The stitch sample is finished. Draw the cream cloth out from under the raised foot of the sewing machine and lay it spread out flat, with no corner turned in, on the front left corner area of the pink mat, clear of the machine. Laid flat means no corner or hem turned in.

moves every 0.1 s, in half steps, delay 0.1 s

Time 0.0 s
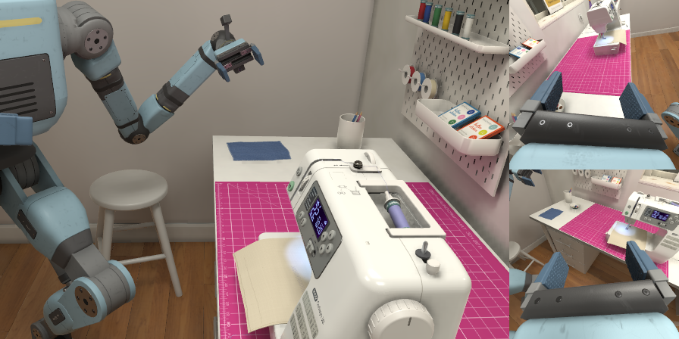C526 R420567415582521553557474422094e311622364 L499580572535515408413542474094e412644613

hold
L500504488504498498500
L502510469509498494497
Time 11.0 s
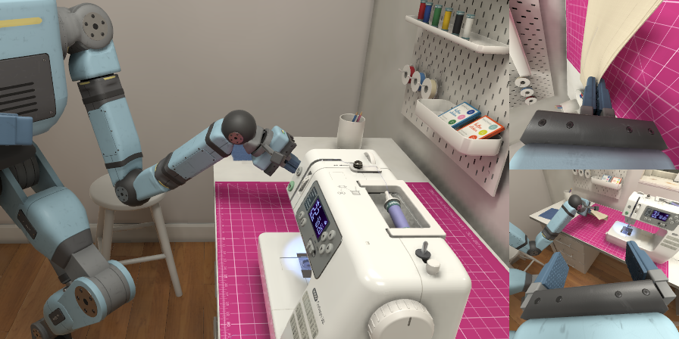C526 R420567415582521553557474422094e310622364 L534622499582557507443582495002e427656536

L438548495e448518543
L438542495e448514539
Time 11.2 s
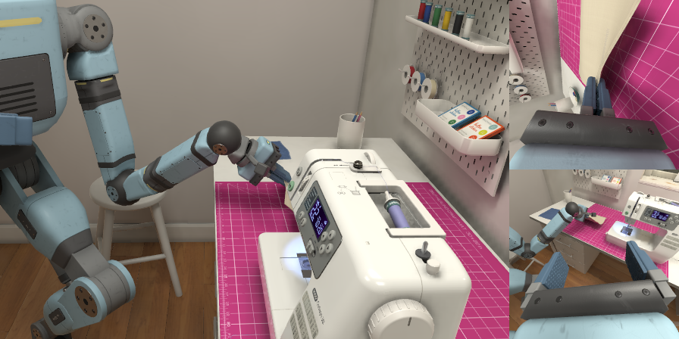C526 R420567415582521553557474422094e310622364 L526628499582557507443582495002e420659541

L438538495e454510542
L438536495e451508538
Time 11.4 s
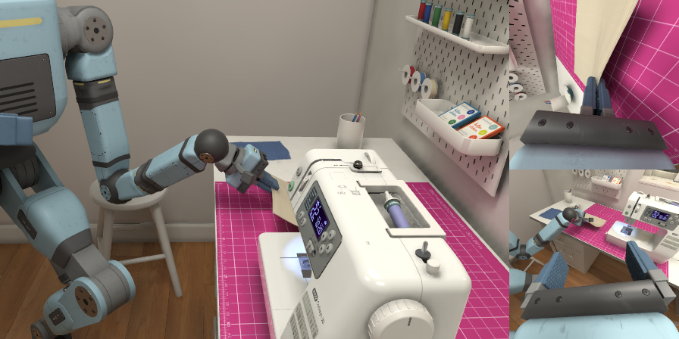C526 R420567415582521553557474422094e311622364 L519633498582557507443582495002e414661546

L439534496e448506532
L447528496e464504532
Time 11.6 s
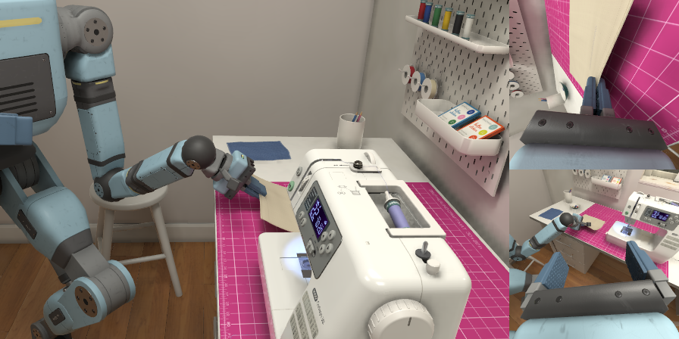C526 R420567415582521553557474422094e311622364 L512637498582557507443582495002e409662550

L461520495e477502526
L480512498
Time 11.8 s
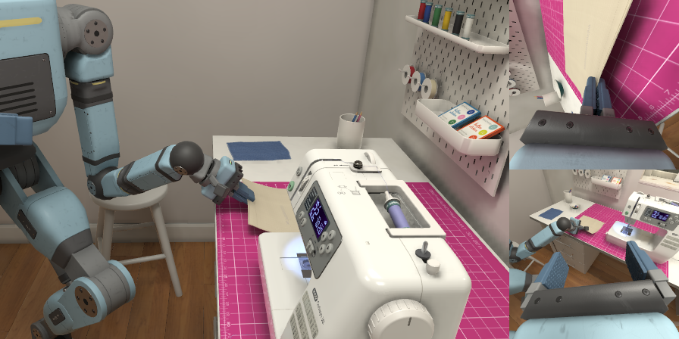C526 R420567415582521553557474422094e311622364 L506640497582557507443582495002e404662554

hold
hold
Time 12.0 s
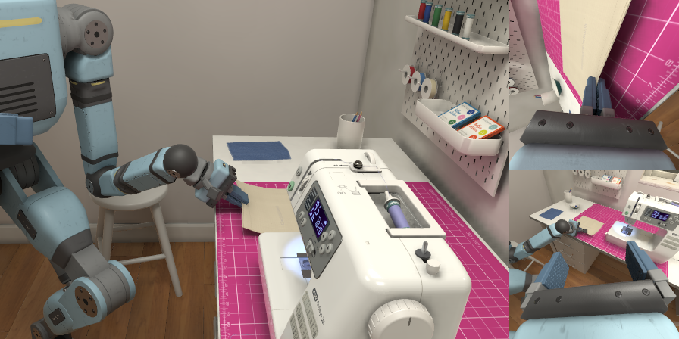C526 R420567415582521553557474422094e311622364 L504641497582557507443582495002e402662555

hold
L500500500500500500512
hold
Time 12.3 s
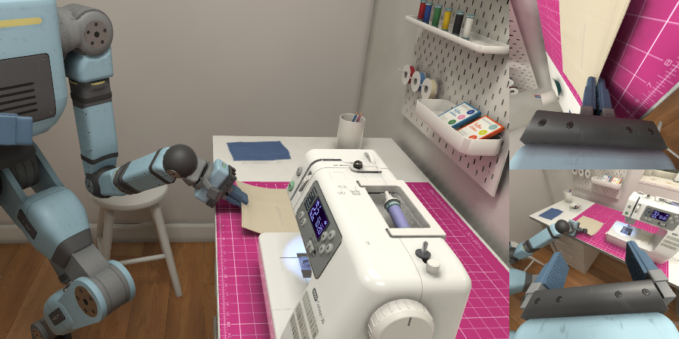C526 R420567415582521553557474422094e311622364 L504642497582557507443582495002e402662555

hold
hold
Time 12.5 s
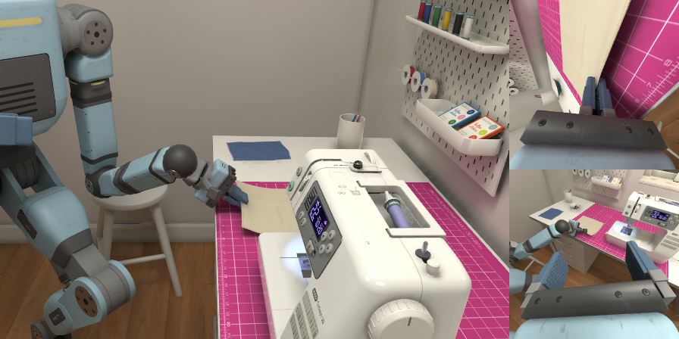C526 R420567415582521553557474422094e311622364 L504642497582557507443582495013e402662555

hold
hold
L490498501500500500506
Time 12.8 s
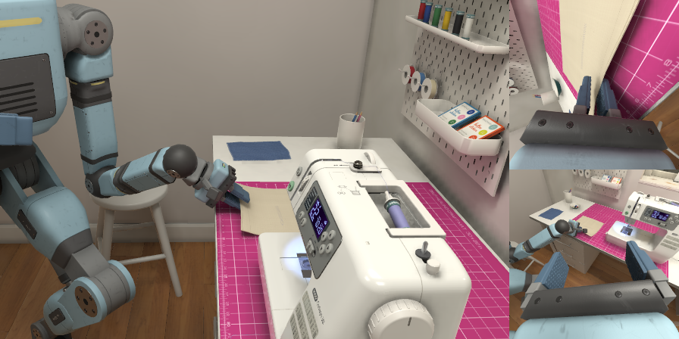C526 R420567415582521553557474422094e311622364 L504642497582557507443582495014e402662555

L473494498e493500512
L458492496500500500509e490500520
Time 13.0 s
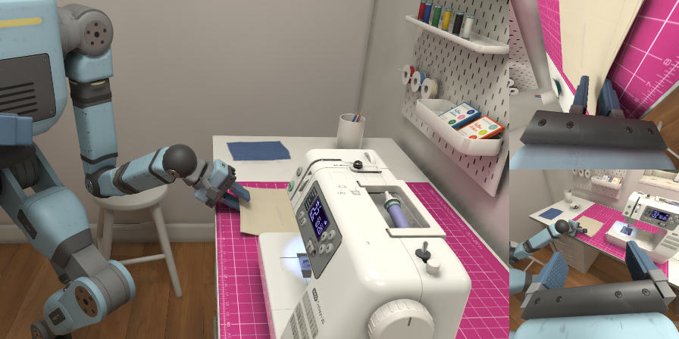C526 R420567415582521553557474422094e311622364 L503641497582557507443582495020e402662555

L449488495e485500521
L445482495500500500512e487500518
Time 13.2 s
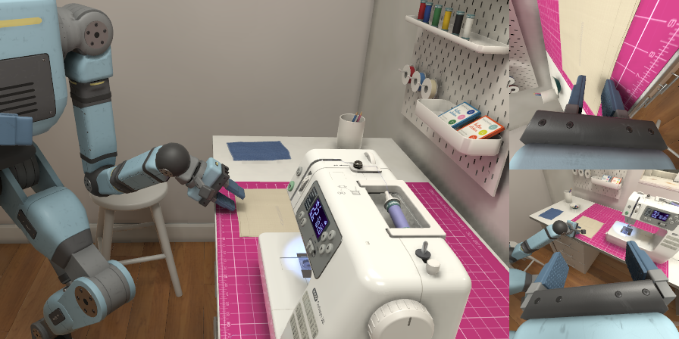C526 R420567415582521553557474422094e311622364 L498641496582557507443582495029e401662557

L447476491e494500510
L450460486500500500523e512500500
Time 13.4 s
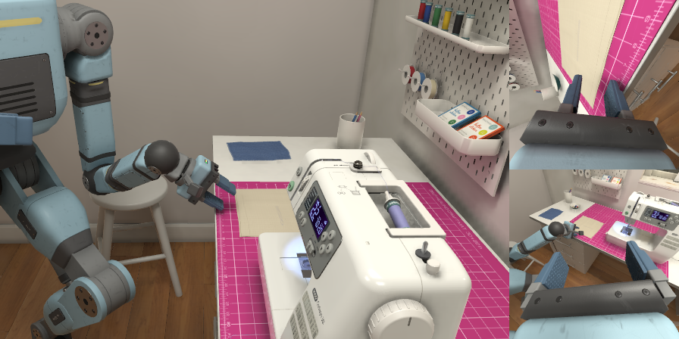C526 R420567415582521553557474422094e311622364 L492639496582557507443582495041e399662560

L451440480e528500484
L452428478500500500523e542498469
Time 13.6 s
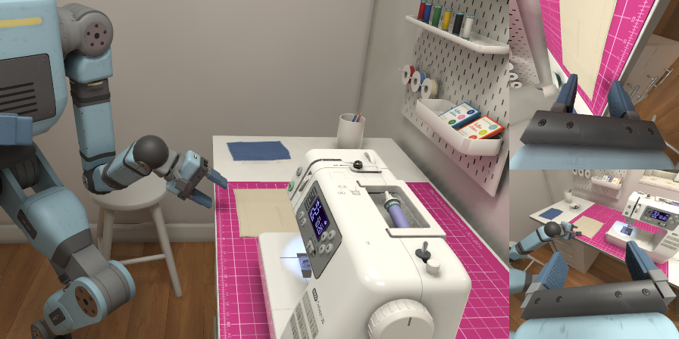C526 R420567415582521553557474422094e311622364 L486635494582557507443582495062e400662560

L453424477e553496462
L461434479500500500510e546496458
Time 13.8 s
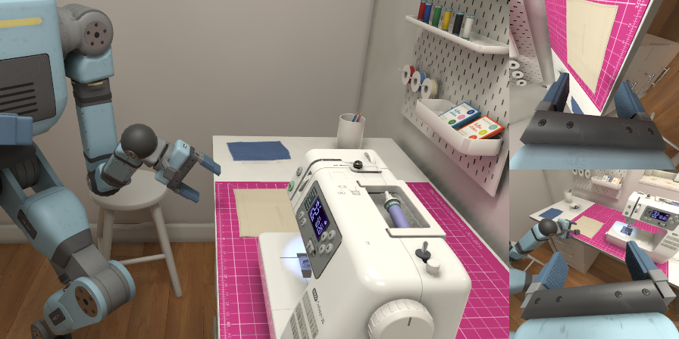C526 R420567415582521553557474422094e311622364 L481627492582557507443582495084e404662557

L473452483e537494466
L485472491e532494482
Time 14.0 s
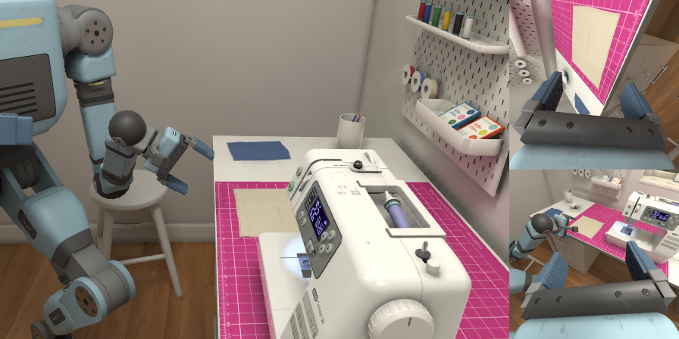C526 R420567415582521553557474422094e311622364 L476619490582557507443582495094e409662553

L495488497e519496492
Le507498497
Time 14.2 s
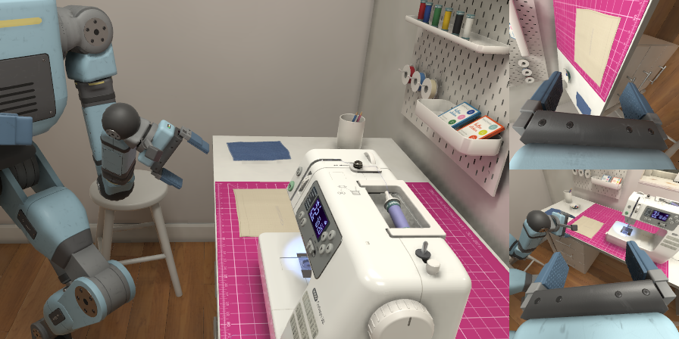C526 R420567415582521553557474422094e311622364 L474616489582557507443582495094e413661551

hold
hold
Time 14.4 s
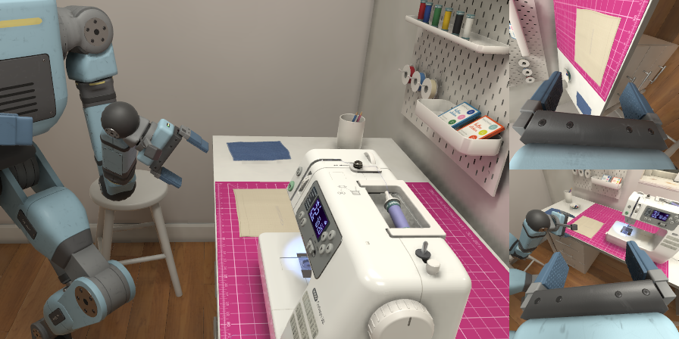C526 R420567415582521553557474422094e311622364 L474615488582557507443582495094e413661550

hold
hold
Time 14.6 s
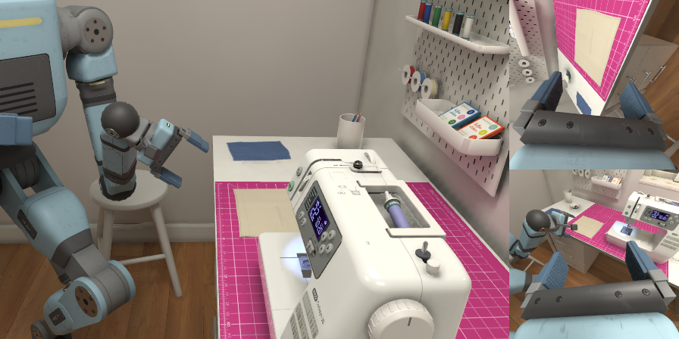C526 R420567415582521553557474422094e311622364 L474615488582557507443582495094e413661550

hold
hold
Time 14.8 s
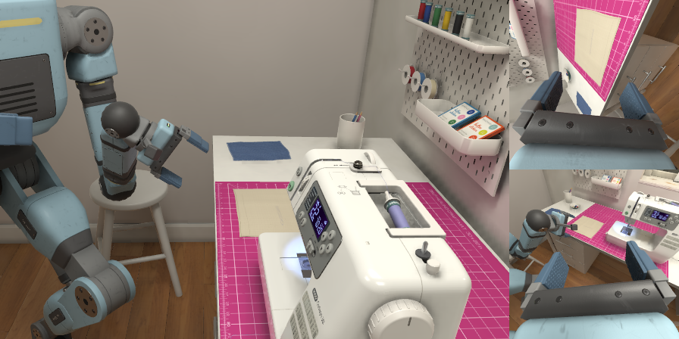C526 R420567415582521553557474422094e311622364 L474615488582557507443582495094e413661550

hold
hold
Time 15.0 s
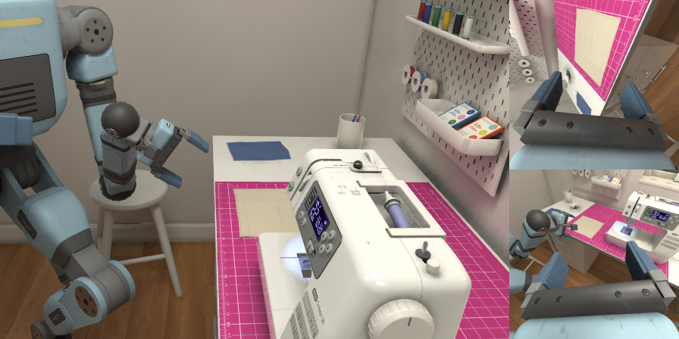C526 R420567415582521553557474422094e311622364 L474615488582557507443582495094e413661550

done
